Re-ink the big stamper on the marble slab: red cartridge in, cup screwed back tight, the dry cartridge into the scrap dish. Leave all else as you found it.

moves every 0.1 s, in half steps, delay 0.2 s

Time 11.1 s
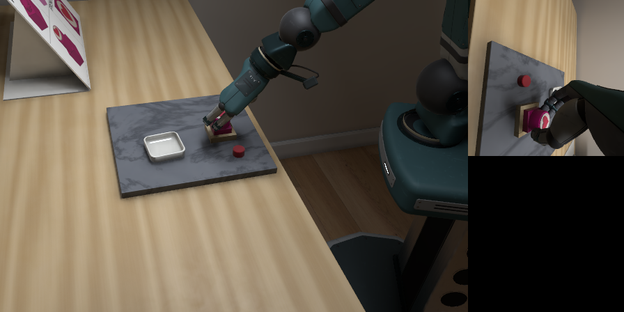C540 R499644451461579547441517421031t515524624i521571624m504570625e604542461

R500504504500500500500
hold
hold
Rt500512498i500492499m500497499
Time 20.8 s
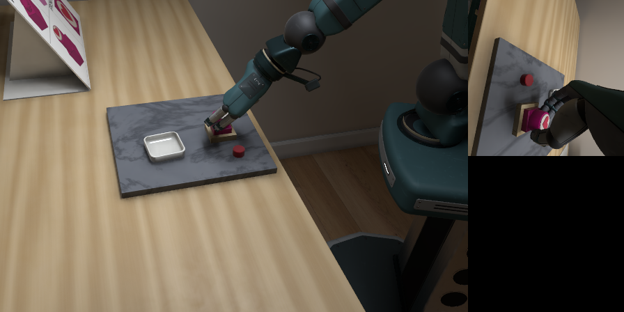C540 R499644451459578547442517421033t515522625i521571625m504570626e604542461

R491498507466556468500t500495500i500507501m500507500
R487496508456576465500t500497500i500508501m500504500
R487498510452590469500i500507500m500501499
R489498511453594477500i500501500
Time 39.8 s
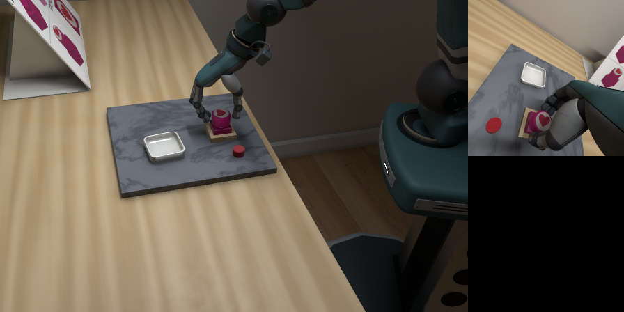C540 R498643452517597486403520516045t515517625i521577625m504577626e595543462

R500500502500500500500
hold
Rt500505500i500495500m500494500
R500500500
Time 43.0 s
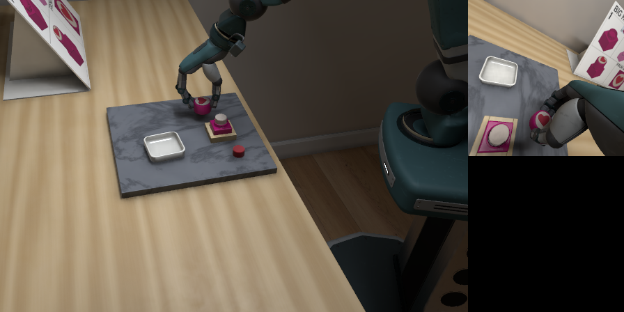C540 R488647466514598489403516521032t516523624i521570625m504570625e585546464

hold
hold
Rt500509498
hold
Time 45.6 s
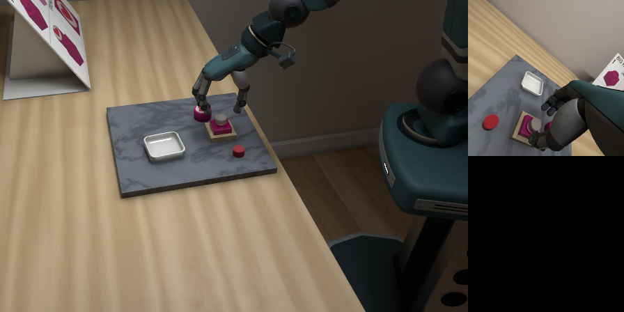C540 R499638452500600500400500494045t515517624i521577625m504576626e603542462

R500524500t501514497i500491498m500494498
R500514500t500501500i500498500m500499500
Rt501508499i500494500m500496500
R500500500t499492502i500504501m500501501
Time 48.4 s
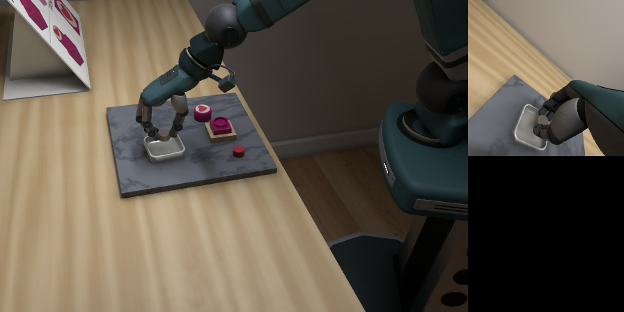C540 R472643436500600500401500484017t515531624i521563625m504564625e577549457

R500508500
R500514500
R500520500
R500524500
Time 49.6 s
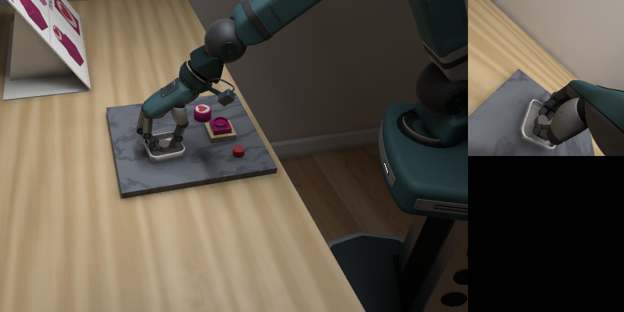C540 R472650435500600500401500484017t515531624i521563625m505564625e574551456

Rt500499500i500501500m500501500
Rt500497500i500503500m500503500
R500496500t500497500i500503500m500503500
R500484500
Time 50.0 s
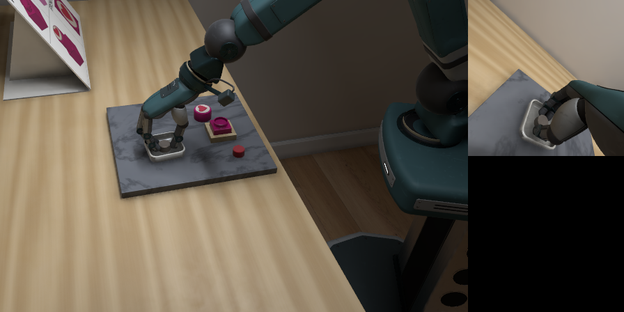C540 R472650435500600500401500484020t515530624i521564625m504565625e574551456

R506470499t500498500
R536464500500498500500i500501500
R570464500502496498500
R599476499500496500500t500499500i500501500
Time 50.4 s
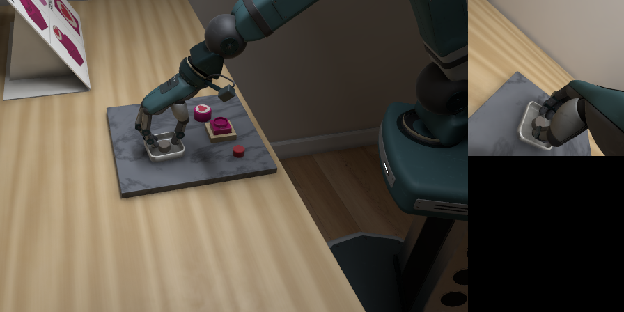C540 R473646435500600500401500484025t515527624i521567625m504567625e578549457

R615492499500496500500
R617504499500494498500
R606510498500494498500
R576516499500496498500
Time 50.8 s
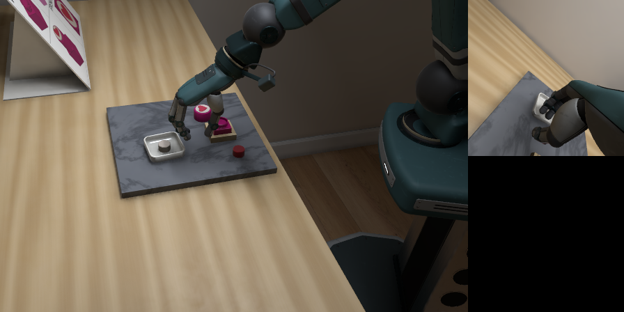C540 R494642435499600500402499481026t515526624i521568625m504567625e598543459

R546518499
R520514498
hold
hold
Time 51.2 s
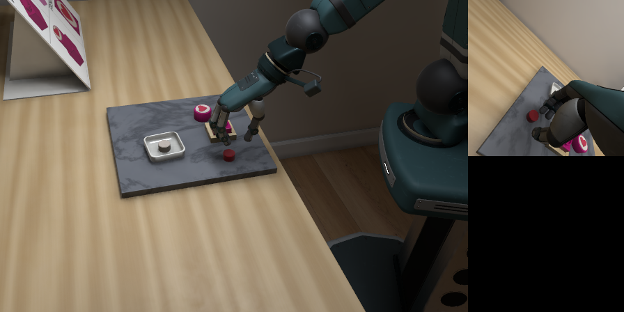C540 R508645435499600500402499478026t514526624i521568625m504567625e606542461

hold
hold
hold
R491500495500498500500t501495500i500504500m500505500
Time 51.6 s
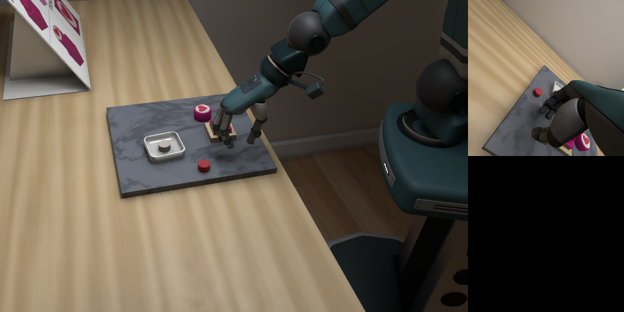C540 R508645435500600500402500478026t514526624i521568625m504567625e606542461

R480500486500496500500
R463500472500494500500
R449500461500494500500
R441500456500494500500
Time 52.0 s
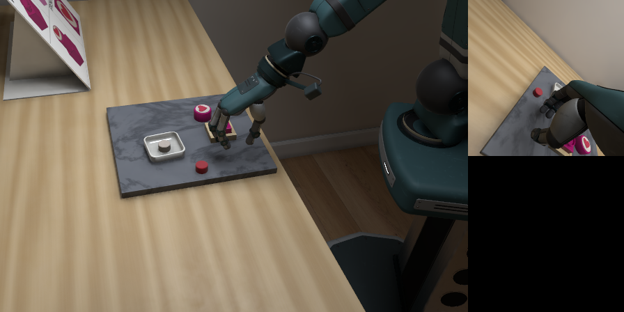C540 R505645433500600500403500476034t515522624i521571625m504572625e601542460

R443500456500494500500
R458500465
R473500477500498500500
R489498489500498502500
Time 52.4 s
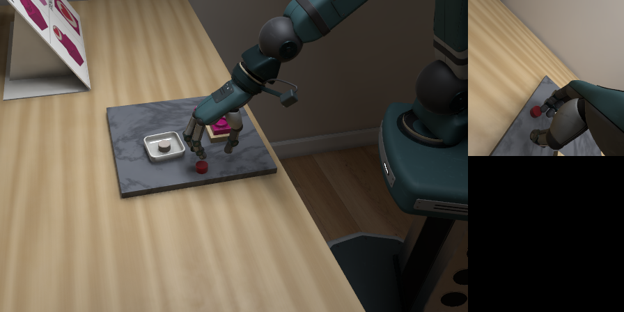C540 R494645424501600501404501472035t515521624i521572625m504572625e590544456

hold
hold
R500500500
R500502500
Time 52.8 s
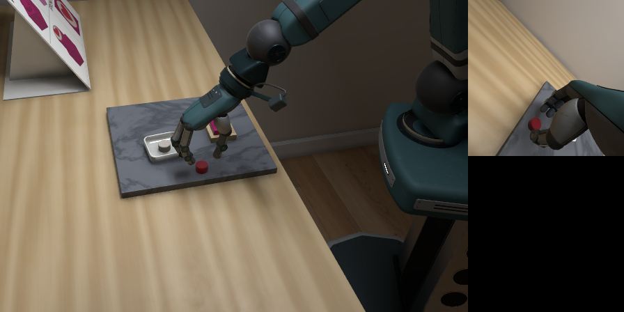C540 R491645422500600500404500471035t515521624i521572625m504572625e589545455

R498510498
R498520498
R498526498
R500524500
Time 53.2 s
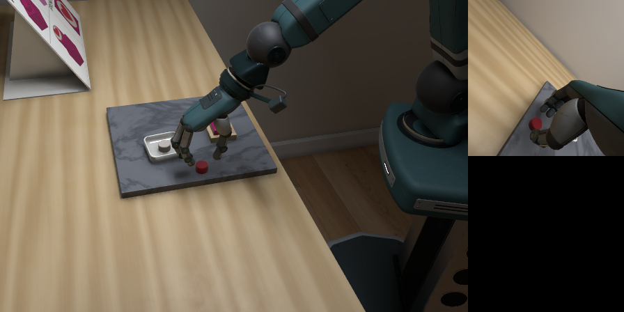C540 R491647422500600500404500471035t515521624i521572625m504572625e587545455

R500516500
hold
hold
hold
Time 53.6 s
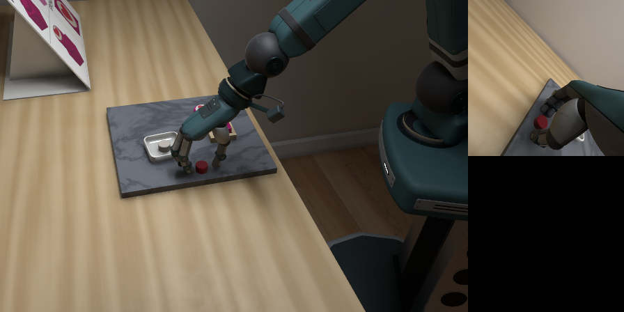C540 R491651422500600500404500471035t515521624i521572625m504572625e585546454

Rt500512500i500489500m500489500
hold
Rt500511500i500490500m500489500
Rt500502499i500498499m500500499
Rt500507497i499496498m500499498
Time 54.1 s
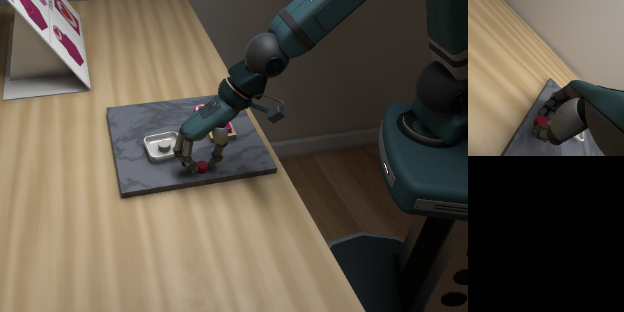C540 R491651422500600500404500471018t515530625i522563626m504563626e585546454

Rt501512496i499494497m500498498
R500492500
R500478500500502500500i500493498m500496499
R503460510
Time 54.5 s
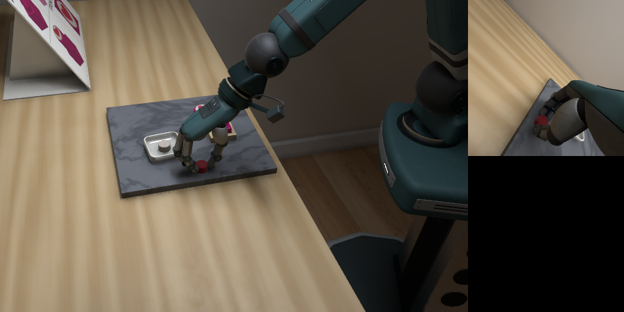C540 R491650422500600500404500471017t515531624i521563625m504564625e586546454

R507444525500506500500t501508498i500494499m500497499
R514448553500512500500
R524470584500518500500
R528490602500522498500t501509498i499494498
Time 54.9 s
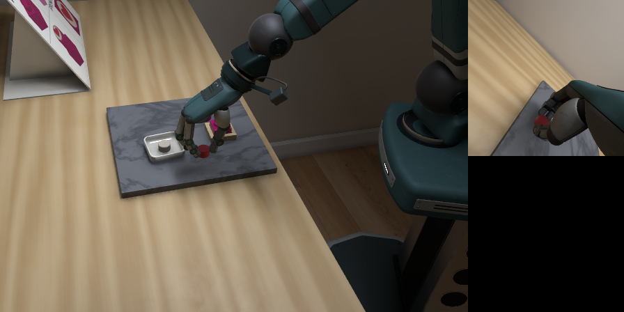C540 R492640427500600500403500475017t515531624i522562625m504564625e593544457

R528498604500522498500t501511497i499493498m500496499
R522502586502518500500
R515502563502514500500t501512497i499492498
R506500538
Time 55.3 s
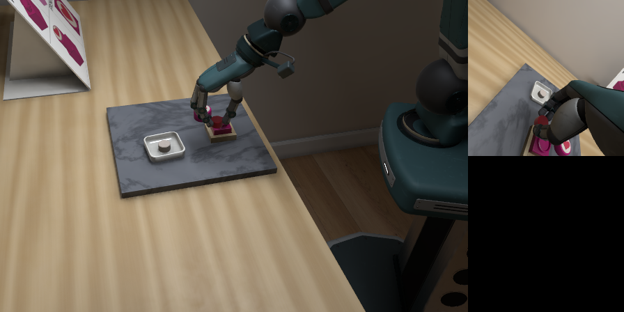C540 R498639446500600499400500490017t515531624i521562625m504563625e602542461

R502500520t501509498i500493498
Rt500507498i500495498m501497499
hold
hold
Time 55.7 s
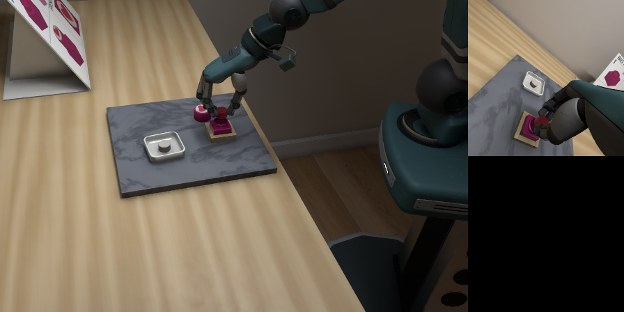C540 R499639451500600500400500493017t515531624i521562625m504563625e603542462

Rt501508498m500497499
hold
R498504500
R498510498
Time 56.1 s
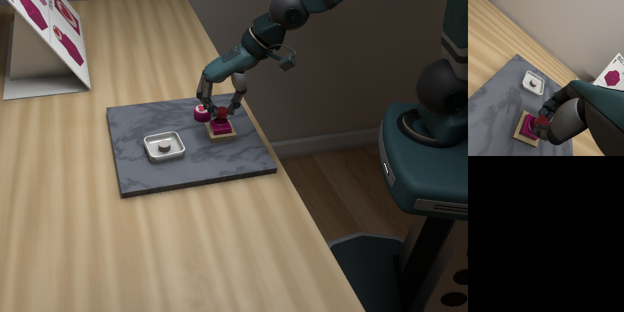C540 R499639451500600500400500493017t515531624i521562625m504563625e603542462

R498514498
R500516500
R500514500
R500512500
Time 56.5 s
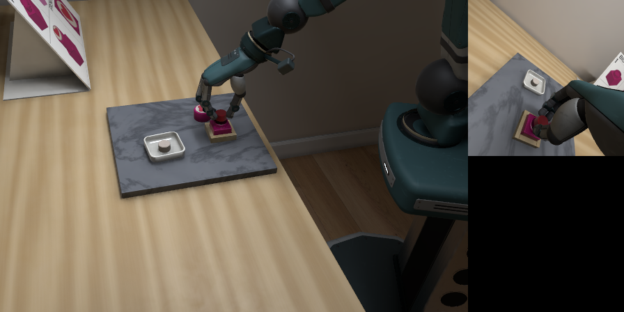C540 R499642451500600500400500493017t515531624i521562625m504563625e601542462

hold
hold
hold
R500500500498502500500t500504499i500497500m500499500
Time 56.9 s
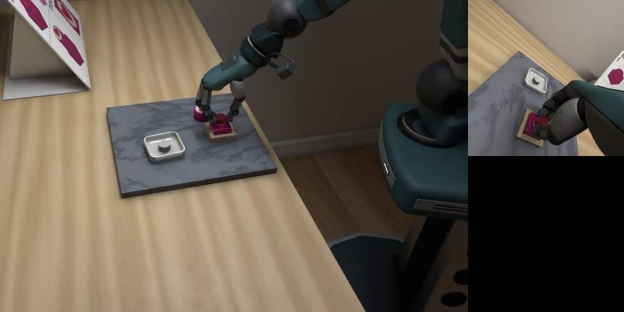C540 R499643451500600500400500493017t515531624i521562625m504563625e600542462

Rt500499500i500499500m500499500
Rt500498500i500502500m500502500
R500498500t500496500i500504500m500504500
R500488500t500490500i500512500m500510500
R498478504t500487500i500514500m500513500
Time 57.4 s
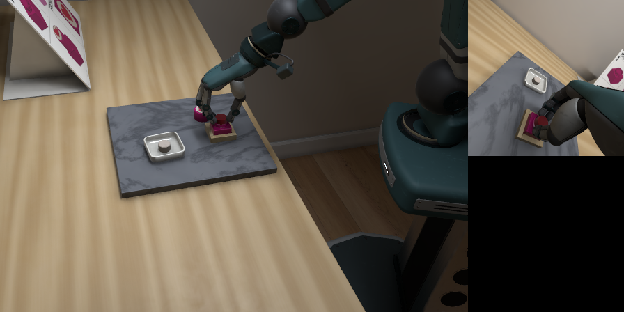C540 R499643451500600499400500494021t515528624i521563625m504565625e601542462

R485476524502504500500
R469482546500510498500m500505500
R459498561500514496500
R459510563500514498500
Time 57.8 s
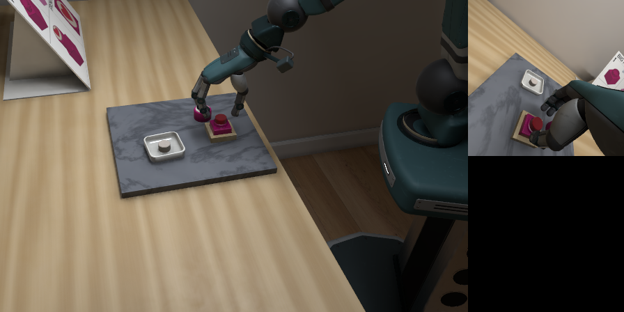C540 R496639454500600500400500496046t515516624i521577625m504578625e600542462

R469518550500510500500
R483516530500506500500
R494510515
hold
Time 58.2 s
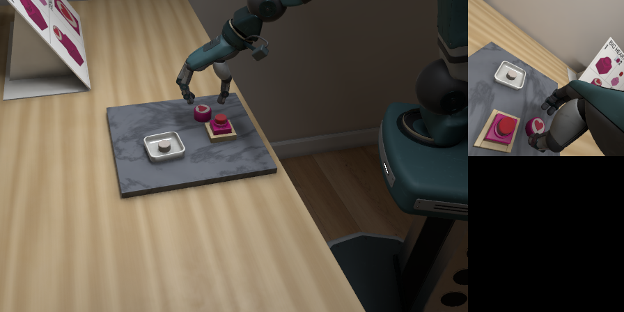C540 R489642465502600500400502505048t515515624i521578625m504578625e593544463

hold
hold
R500508502t500502500i500499500
R500518502t500501500m500499500
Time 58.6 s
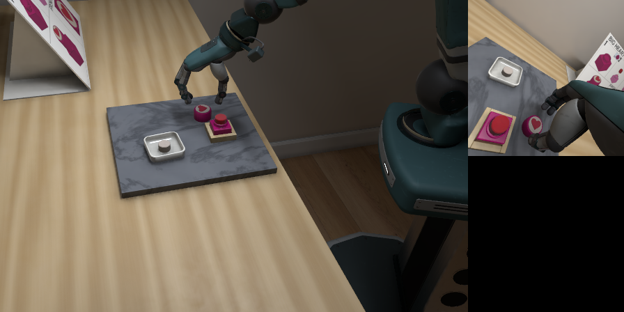C540 R489642466502600500400502506048t515515624i521578625m504578625e592544464

R500526502
R500528500
R498526500
R500522500
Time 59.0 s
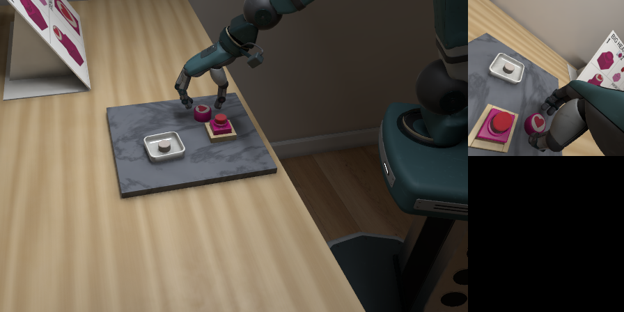C540 R489647466502600500400502506046t515516624i521577625m504577625e589544464

R500514500500500502500
hold
hold
hold
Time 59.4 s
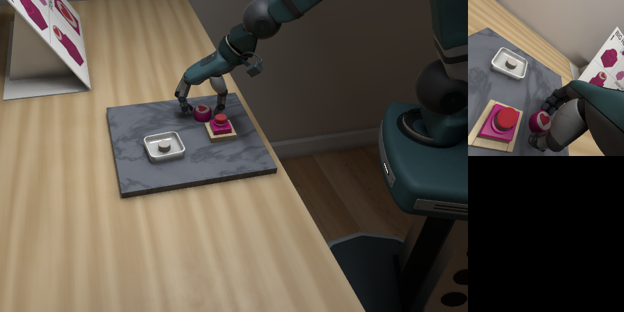C540 R488650466501600500400501506046t515516624i521577625m504577625e588545464

Rt500505500i500495500m500495500
hold
Ri500495500m500495500
Rt500504500i500495500m500495500
hold
Rt500500501
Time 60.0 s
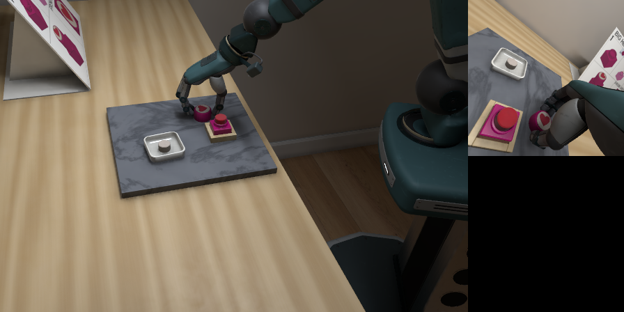C540 R488650466501600500400501506036t515521624i521572625m504572625e588545464

Rt501509498i500494499m500498499
Rt502520495i499489497m500495498
R500492500t502522494i499487497m500494498
R500476500t501517496i499489497
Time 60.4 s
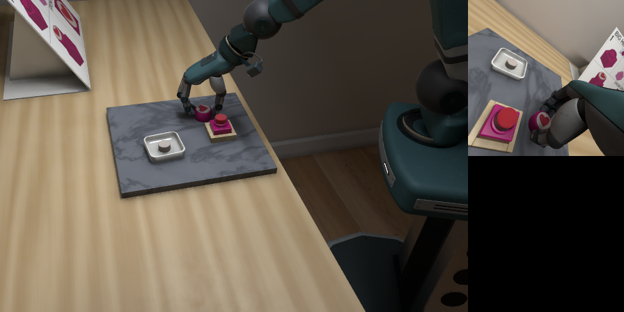C540 R488650466501600500400501506031t515523624i521569625m504569625e588545464

R504454496i500488497m500493498
R511434487500498498500t501514497i500489497
R524438465500492498500t500513497i500490498m501494499
R543460439500486500500t500512498i499492498m501495499
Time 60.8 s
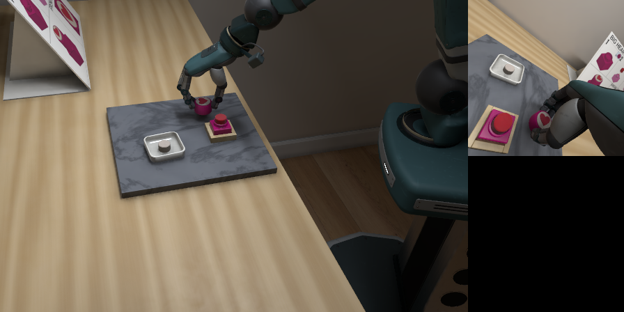C540 R489641465502600500400502505030t515523624i522569625m504569625e594543463

R547486434500484500500t500511498m501496499
R536502448500488500500t500510498i499493498
R518508468500492498500t500509498i500494499m500497499
Rt500508498i500495499
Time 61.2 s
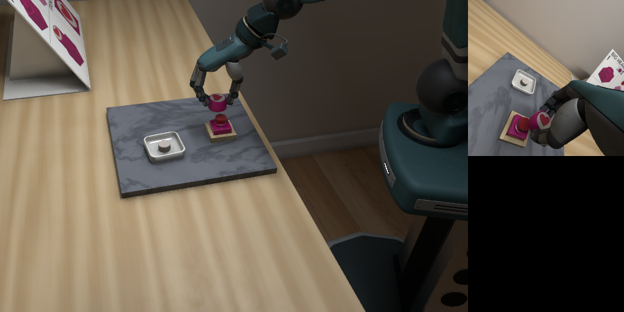C540 R498637454501600500400501496031t515523624i521569625m504569625e603542462

R501502494
hold
Rt501510499i499494499
Rt501511498i499493499m500496499
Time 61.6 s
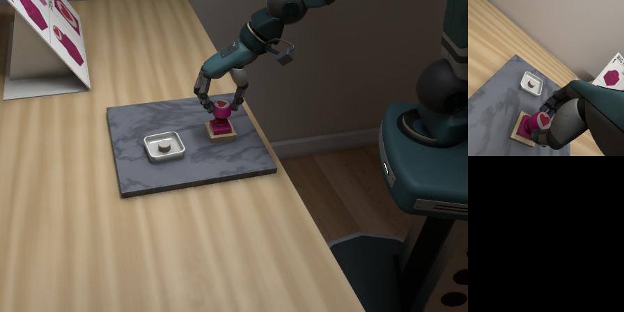C540 R499637452502600500400502494032t515522624i522569625m504569625e603542462

R500500500t501512498
R498506500t500510498
R498512500t500509499i500494499
R498518500t500507499i500495499m500497499
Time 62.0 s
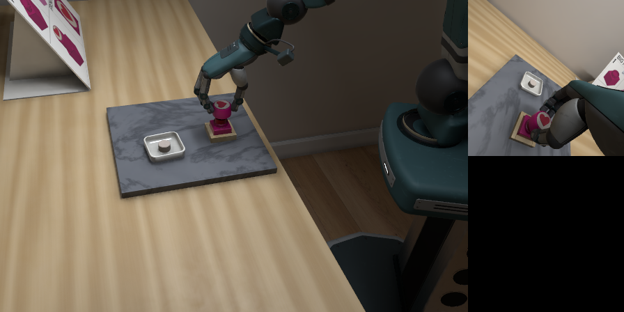C540 R499638452502600500400502494031t515523624i521569626m504569626e603542462

R500520500t500506499i500496499
R500520500t500505499i500497499m500498499
R500516500t500504499i500498499
R500510500t500504499m500499499
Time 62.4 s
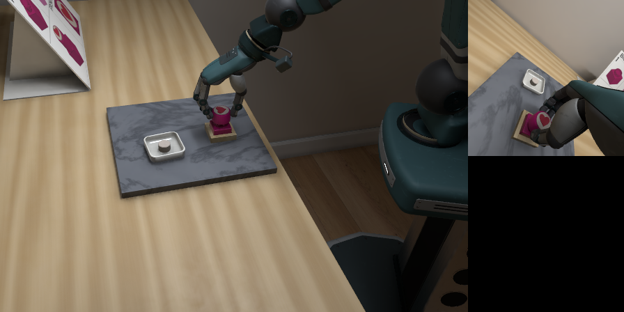C540 R498642452502600500400502494032t515522625i521569626m504569625e601542462

Rt500507499i499497500m500498500
Rt501511498i499494499m500497499
Rt501515497i499491498m501495499
R500500500498502500500t501513497i500492498m501496499
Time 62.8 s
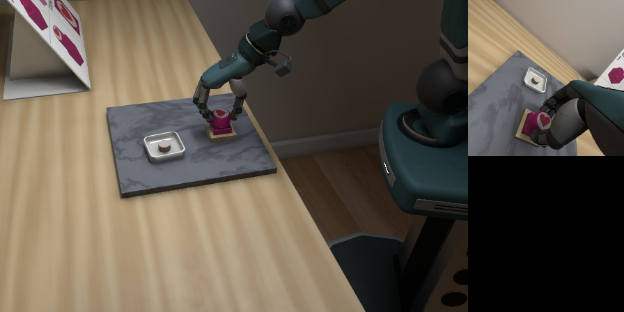C540 R498643452502600500400502494032t515522624i521569626m504569625e600542462

R500500502490514499500t501511498i500493498
R500502504480532498500i500494499
R501502508464554498500t501510498m500497499
R503502510452572501500
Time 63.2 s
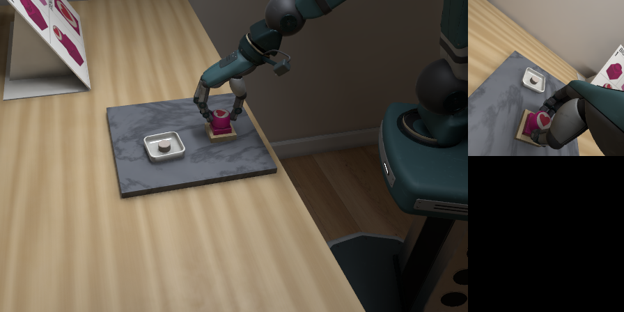C540 R498643452502600492400502505031t515522624i522569625m504569625e600542462

R505504511445578508500t501509498
R509506511445574516500i499495499
R509506509454558517500
R509506505468538516500
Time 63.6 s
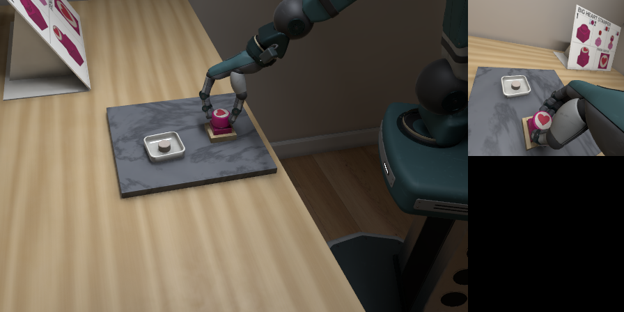C540 R498643453483590459416508553032t514522624i522569626m504569625e604542462

R504504502481520510500t502510498i499494498
Ri499493498
R502502498t501511498
Rt501512498i500492498m500495500
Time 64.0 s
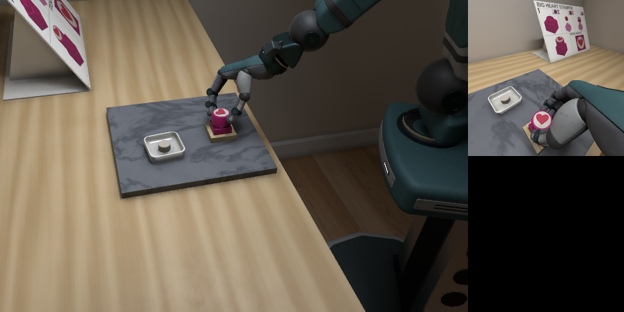C540 R499643453468580450426511566032t515522624i521569625m504569625e605542462

Rt501510499i500494499m500496500
Rt500503500i500498500m500499500
R502502498502498498500t500499500i499501500m500501500
R498500496511488491500t500497500i499503500m500503500
R495498494522474481500t500495500i499505500m500505500
R491496491537454474500t500494500i500506500m500506500
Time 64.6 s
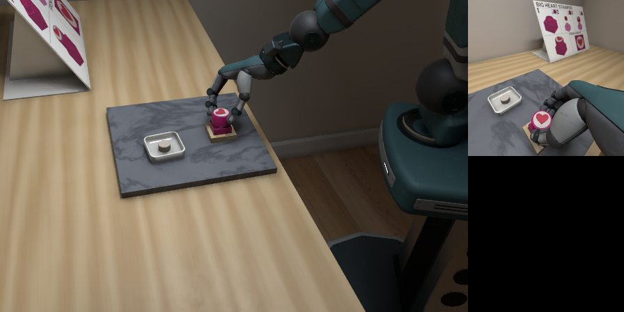C540 R499643453470582451425511565035t515521625i521571626m504571625e605542462

R491496491547434471500t500497500m500504500
R491496489551422474500i500502499
R495496489548416482500t500501500
R499498488547414491500
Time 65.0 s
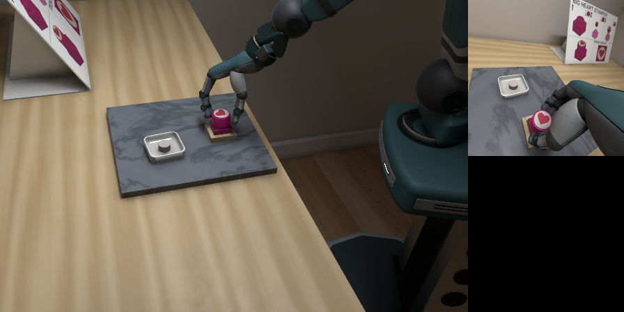C540 R498643452502596471408513536045t515516625i521577626m504577625e599542462

R501498488546412499500
R503500488545412505500
R507500489546412511500
R509502491545414521500
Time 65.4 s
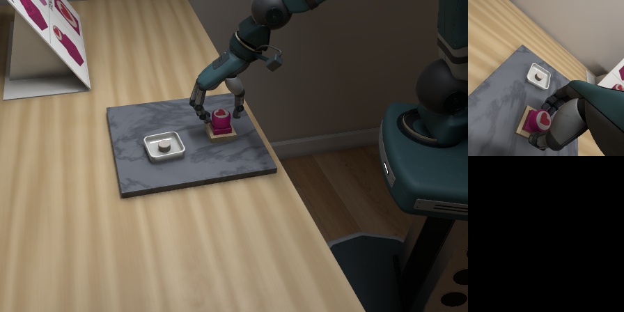C540 R498643452512599512403515479045t515517625i521577625m504577625e596543461

R511502493543420527500
R511502493535438526500
R508502497525460521500
R504502498514480513500
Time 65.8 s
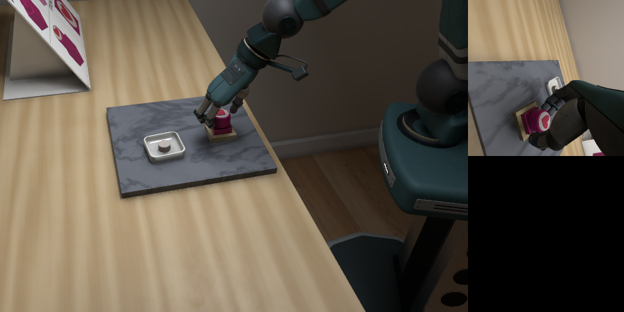C540 R499643452481589542429517432045t515517625i521577625m504577625e602542461

hold
hold
hold
Rt500506499i500496500m500495500
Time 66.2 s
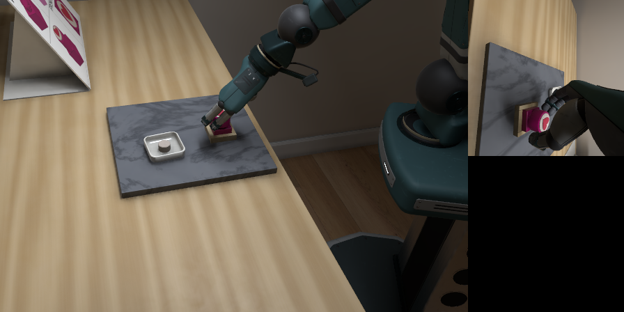C540 R499643451468583546437518424045t515517625i521577625m504577625e603542461

hold
Rt500505500i500496500m500495500
R498500502498504498500t500503500i500496500m500496500
R496500502491514491500t500499500i500501500m501500500
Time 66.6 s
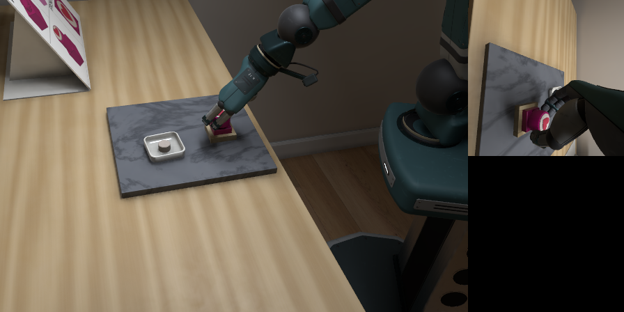C540 R499643451468583546437518424036t515522624i521574625m504572625e603542461

R494498501484528482500t501509498i500494499m500498499
R490498503471548475500t502520495i500488497m500494498
R489498505460570470500t503527492i500483496m500491497
R491498509457582475500
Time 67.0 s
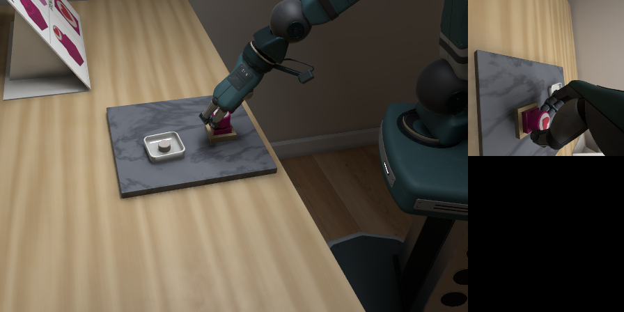C540 R499643451487591539425517436032t515524624i521572625m504571625e600542461

R493500509458586481500t502526492i499483496m500490498
R495500511456588489500t502524493m500491498
R497502512457590495500t502523493i499485496
R501504512456590503500t501521494i500487497m501493499
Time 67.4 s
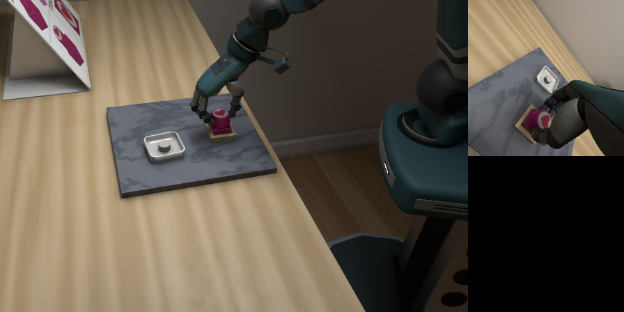C540 R498643452516599506402517487030t515524624i521570625m503569624e595543461

R505504509455588509500t501518495i500489497m501495499
R507506509452584518500t501516496i499491498
R509508509452578524500t501515496i499492498m501495499
R509508505461560525500t501514497i499493498
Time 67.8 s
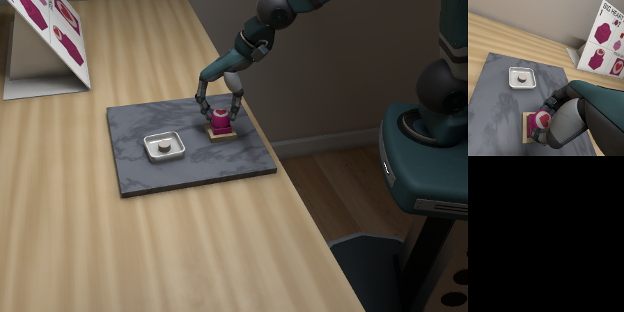C540 R498643453501594466411516543031t515524624i522570625m504570624e600542462

R506506503470540522500
R504504502483520512500t500516496i499491498
Rt501518496
R502504498i499490498m500494500
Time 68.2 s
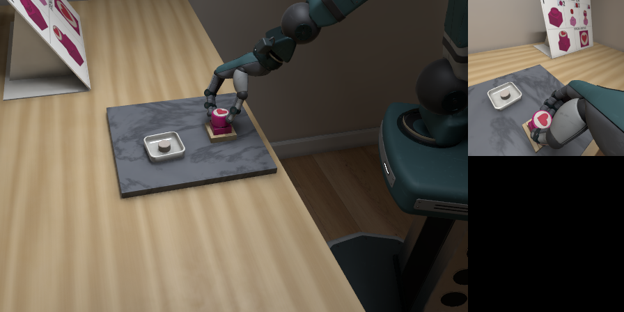C540 R499643453474583450427517566032t516523624i521570625m504570624e605542462

hold
Rt500513497i500493498m500496500
Rt500504499i500497499m500498499
R500504496502496498500t500499500i500501500m500501500
R498502496509486493500t500497500i500503500m500503500
